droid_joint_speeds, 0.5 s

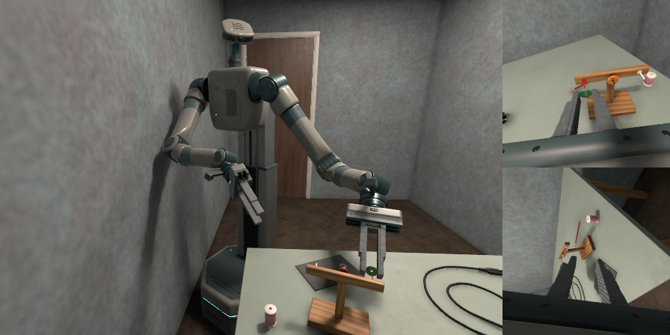R joints 48 -17 -85 75 20 -39 -50, 484 467 166, 31 81 -50, -32 -40 -86, 39. L joints -14 34 46 88 -118 48 -32, 477 786 123, 83 23 -51, 26 -96 0, 24. Torso joints 841. Camera 1018 867 503, -75 -60 -27, -62 78 -1

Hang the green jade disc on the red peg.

[0.00, 0.00, 0.00, 0.00, 0.00, 0.00, 0.00, 0.70, 0.02, 0.01, -0.02, -0.03, -0.01, -0.01, 0.00, 0.84, 0.000]
